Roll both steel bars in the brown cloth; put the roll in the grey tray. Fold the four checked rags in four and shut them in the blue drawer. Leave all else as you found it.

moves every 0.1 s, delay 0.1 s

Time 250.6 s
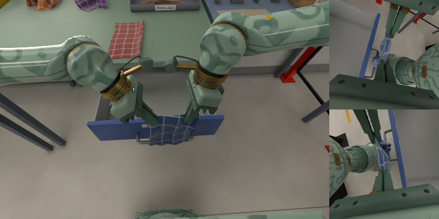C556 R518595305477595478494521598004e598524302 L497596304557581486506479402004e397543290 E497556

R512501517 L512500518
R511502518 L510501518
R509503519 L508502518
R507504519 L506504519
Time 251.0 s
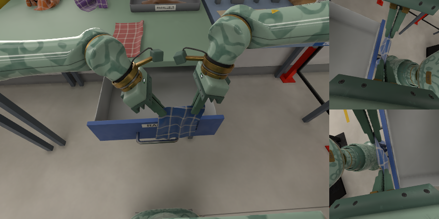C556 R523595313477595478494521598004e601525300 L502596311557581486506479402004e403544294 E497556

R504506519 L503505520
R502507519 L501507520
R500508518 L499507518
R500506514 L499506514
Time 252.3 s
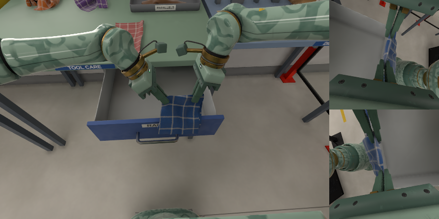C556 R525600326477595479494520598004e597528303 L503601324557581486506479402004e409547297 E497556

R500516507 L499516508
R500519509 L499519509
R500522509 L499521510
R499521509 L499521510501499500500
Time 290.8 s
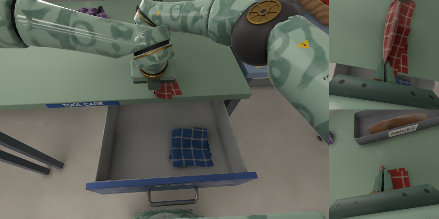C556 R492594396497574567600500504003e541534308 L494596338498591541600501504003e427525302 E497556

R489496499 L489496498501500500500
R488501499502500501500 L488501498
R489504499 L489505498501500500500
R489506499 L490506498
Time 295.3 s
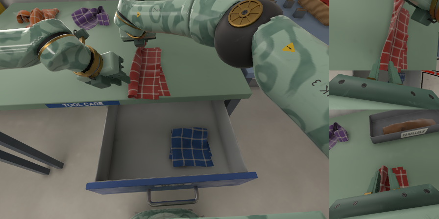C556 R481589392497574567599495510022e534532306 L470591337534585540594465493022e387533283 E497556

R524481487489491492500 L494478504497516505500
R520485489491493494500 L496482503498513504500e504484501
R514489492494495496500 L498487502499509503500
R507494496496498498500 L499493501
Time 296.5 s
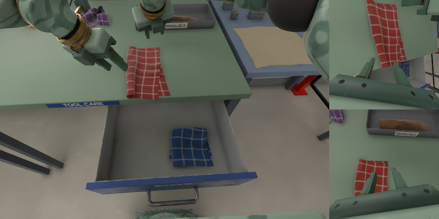C556 R493580385495585552594487531057e548520308 L467581340535590526590474466063e389525283 E497556

R506499491495483500500 L497498503502514505500
R506499491495482500500 L497498503502515505500
R506499491495483500500 L497498504502515505500
R506499491495483500500 L497498504502514505500
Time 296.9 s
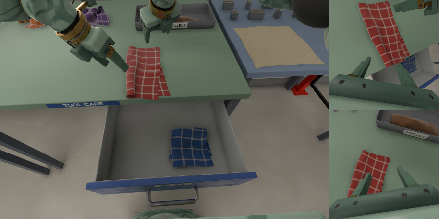C556 R495579382483588544584490554072e557520309 L466581342534591521583482447072e391524284 E497556

R505499490495483500500 L497499504502514505500
R505500490495483500500 L498500504502515504500
R504501490495483500500 L499500505502515504500
R504502490495483501500 L499500506502514505500
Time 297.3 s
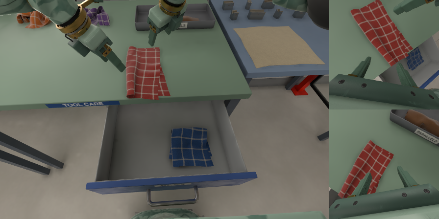C556 R498579378473591532567494574072e563521310 L464580344532593517570489430072e393523286 E497556

R503501490497483502500 L499500507502515504500
R502501491499483504500 L500500507502515503500
R500502490500482505500 L501501507501515503500
R500503490500483505500 L501502508501515503500
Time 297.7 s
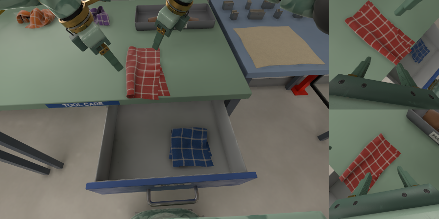C556 R499580374463591521547499588072e567524310 L464581347530595513553494416072e396522289 E497556

R499504490500483505500 L502502509501516503500
R498505490500483505500 L502502510501516503500
R497504490501483505500 L503503509501515503500
R497504491501483505500 L503504509501515503500
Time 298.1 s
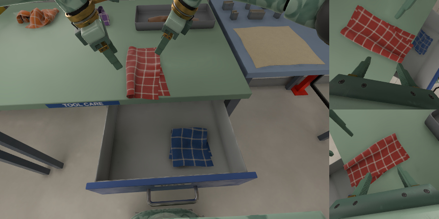C556 R498581370453588511523500597072e572528310 L465582351528596507532497405072e402522292 E497556

R497504491500483505500 L502503508502516503500
R496505491500484505500 L503504508501515503500
R494511489500489503500 L508510512501509502500
R491516488500495501500 L513516515501504501500
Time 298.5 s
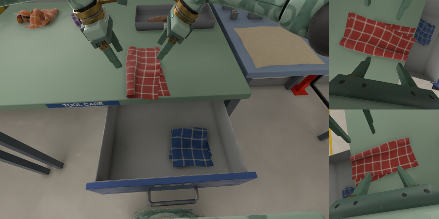C556 R497583366445584499498500600072e572533311 L466584355525597502510499401072e409523296 E497556

R491515491 L513516512
R493510495 L510511508
R496505496 L505506503
hold
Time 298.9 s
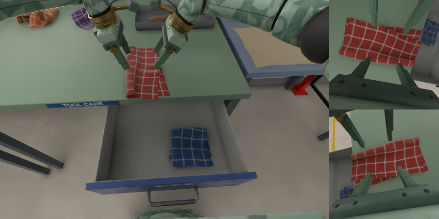C556 R494589363445583497494500600072e571536311 L471590360524597501506500400072e417527300 E497556

hold
R500499500 L500499500
hold
L500500500
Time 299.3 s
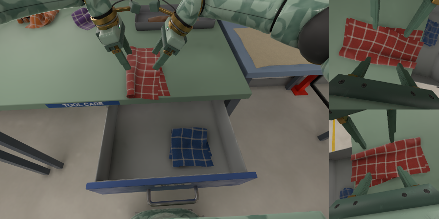C556 R493590362445583497494500600072e571537311 L471591360524597502506500400072e417527300 E497556

R499503500 L499503503500501500500
R499507502500502501500 L498506508500503500500
R500511503500503501500 L498511511500503500500
R500513503500503501500 L498515511500502501500
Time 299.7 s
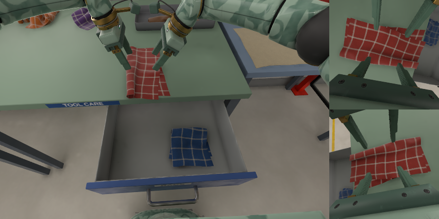C556 R493592363444583497495500600072e571538311 L471592362525597501504500400072e419529301 E497556

R500514501 L498517506500502501500
R500514499 L499517503500501500500
R500511499 L500514501
R500509499 L500511500
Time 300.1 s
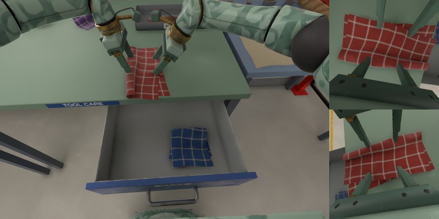C556 R493597364443582499497500600072e570542311 L470599365524597500502499400072e423533302 E497556

R500507499 L499507500
R500506499 L500505499
R500504500 L500504499
R500503500
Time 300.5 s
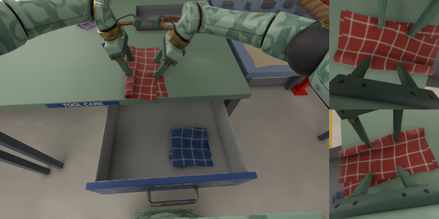C556 R493601364443582499497500600072e570544311 L470603366524597500502499400072e423536302 E497556

L500501500
hold
hold
R500503499500500499490 L500501500500500500490
R500503499500500499490 L500500500500500500490
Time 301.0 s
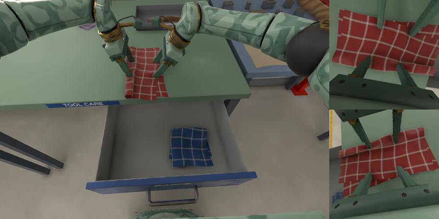C556 R493601364443582498497500600072e570544311 L470604366524597500502500400072e423536303 E497556

R500503500500500500490 L500500500500500500490
L500501500500500500490
R500503500500500499490 L500501500500500500490
R500503500500500499490 L500500500500500500490
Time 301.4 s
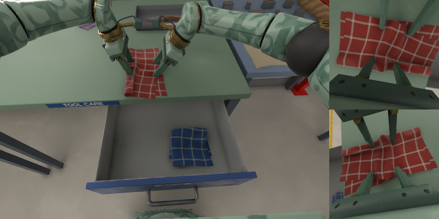C556 R493601364443582498497500600053e570544311 L470604366524597500502500400045e423536303 E497556

R500503499500500500490 L500500500500500500490
R500503499500500500490 L500501500500500500490
R500503499500500499490 L500500500500500500490
R500503500500500499490 L499500500500500500490
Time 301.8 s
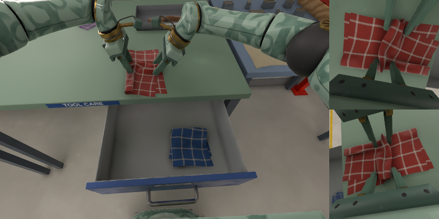C556 R493601364443582498497500600033e570544311 L470604366524597500502500400025e423536303 E497556

R501503500500500500490 L499501500500500500490
R501503500500501500490 L500501500500500500490
R501503499500501499490 L500500500500500500492
R500503499500500499490 L500500500500500500493
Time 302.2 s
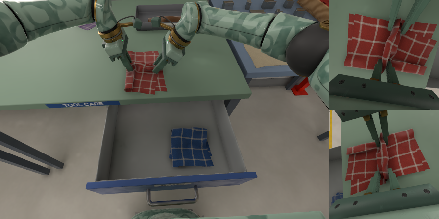C556 R493601364443582499498500600014e570544311 L470604366524597500502500400006e423536303 E497556

R500503500500500500493 L500501500
R500503499499500500493
R501503499500500499494
R500503500500500499494 L500501500500500500490
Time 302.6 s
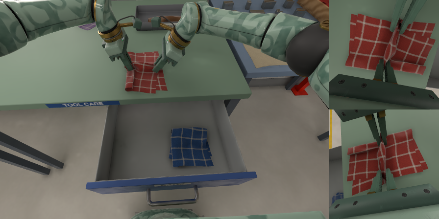C556 R493601364443582499498500600012e570544311 L470604366524597500502500400006e423536303 E497556

R500503500500500500494
hold
hold
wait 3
R501499500
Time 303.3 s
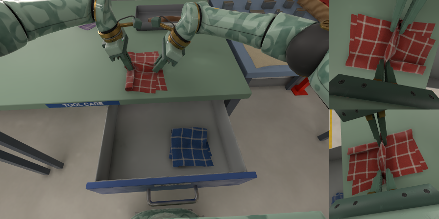C556 R493601364443582499498500600011e570544311 L470604366524597501502500400005e423536303 E497556

R501496500
R500496500
hold
hold
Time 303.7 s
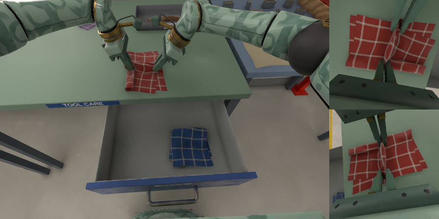C556 R493600364443582499498500600011e570543311 L470604366524597500502500400005e423536302 E497556

hold
R502499500500500500519
R503499500
hold
hold
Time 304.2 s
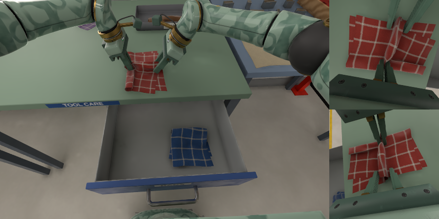C556 R493600364443582499498500600030e570543311 L470604366524597500502500400004e423536302 E497556

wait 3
R500500499500500500490
R500500499500500500490
R500500500500500500490
R500500500500500500490
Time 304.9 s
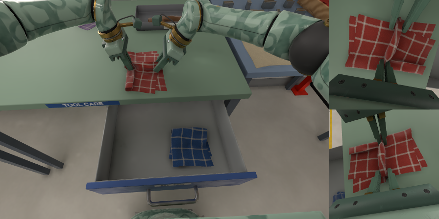C556 R494600364443582499498500600020e571543311 L470604366524597500502500400004e423536302 E497556

R500500500500500500491
R500500500500500500494
R500499499500500500494
R500500499
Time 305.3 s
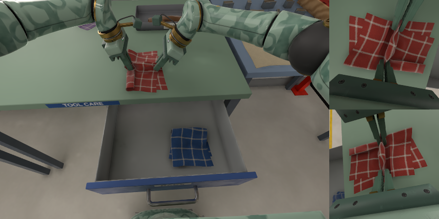C556 R493600364443582499498500600006e570543311 L470604366524597500502500400004e423536302 E497556

hold
hold
R500500500500500499490
hold
R500500500500500500500
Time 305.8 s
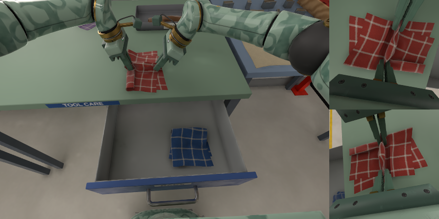C556 R493600364444583499498500600005e570543311 L470604366524597500502500400004e423536303 E497556

hold
hold
hold
R500497500 L500498499
R500494500 L500494499
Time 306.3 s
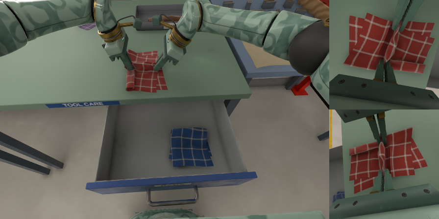C556 R493600364444583499498500600005e570543311 L470604366524597500502500400004e423536303 E497556

R500491500 L500490500
R500489500 L500487499
R500488500 L501486499
R500488500500500499500 L500486499
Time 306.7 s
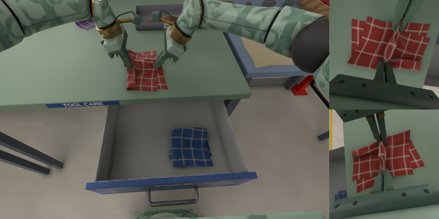C556 R493597364444583499498500600005e571541311 L470600366524597500502500400004e423534302 E497556

R500487500 L500485498
R500486500 L500484497
R499483499500499500500 L500481497500499501500
R499479499500498500500 L500478496500498501500
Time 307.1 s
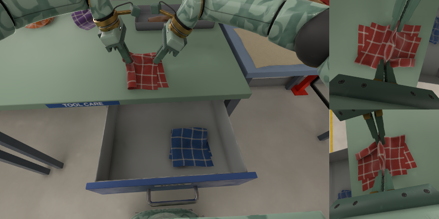C556 R493591364444583499498500600005e571538311 L470594365524597501502500400004e422530302 E497556

R499476499 L499476495499498500500
R498476498500498500500 L499475495
R498476497500498500500 L499475494500498500500
R499476496500498500500 L500476493500498500500
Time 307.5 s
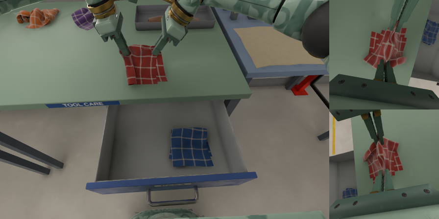C556 R493582364444583497495500600005e570533311 L470584364524597501504500400004e420525301 E497556

R499475493 L499475491
R498475491 L499475488
R498478485 L499478483
R498482479 L498481478
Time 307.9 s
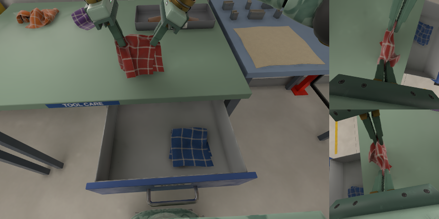C556 R492572362444583497493500600005e571527310 L469574360524597501506500400004e417518298 E497556

R499488473 L498487473
R499492469 L498493469
R499496467 L498497467e477492486
R499498466 L499499466
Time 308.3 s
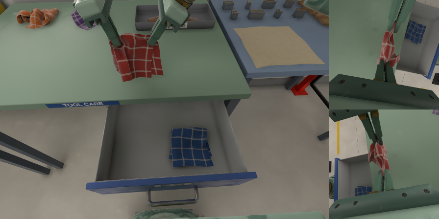C556 R491566351444583497494499600005e578523309 L469568350524597502506500400004e408514293 E497556

R499500466 L499500465
R500500466 L500500465
R500500466 L500500466
R500500467 L500501467
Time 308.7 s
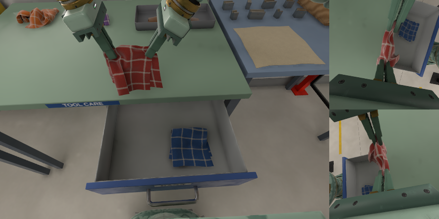C556 R491566337445583497493500600005e585522306 L468568335524597502506500400004e399512287 E497556

R501500474 L500501474
R501500482 L500500481
R500500491 L500500490
hold
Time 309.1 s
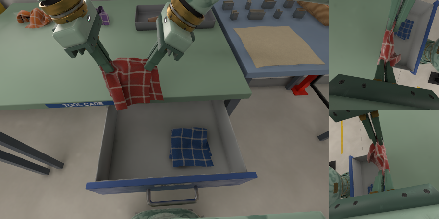C556 R491566326445583497493500600005e589521305 L468568324524597502506500400004e394512284 E497556

hold
hold
hold
hold
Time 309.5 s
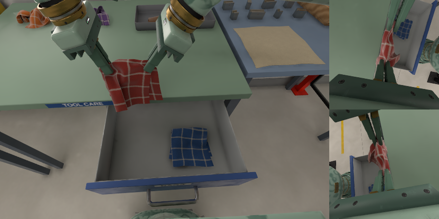C556 R491566325445583496493500600005e589521305 L468568323524597501506500400004e394512283 E497556

hold
hold
hold
hold
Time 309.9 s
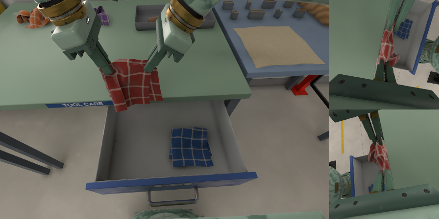C556 R491566325445583496493500600005e589521305 L468568323524597501506500400004e394512283 E497556

B494500500
B482500500
B468500500
B455500501
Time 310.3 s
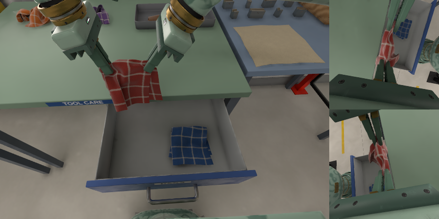C556 R491567324445583496493501600005e589520303 L468569323524597500506499400004e394512282 E497556

B446500501
B441500501
B441500501
B445500500
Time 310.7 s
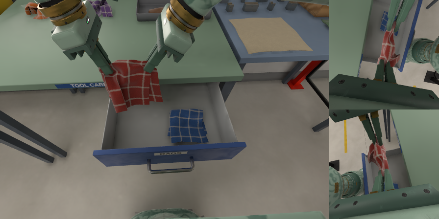C556 R491566325445583496493500600005e589521305 L468568323524597501506500400004e394512283 E497556

B453500500
B464500501
B479500501
L500501502
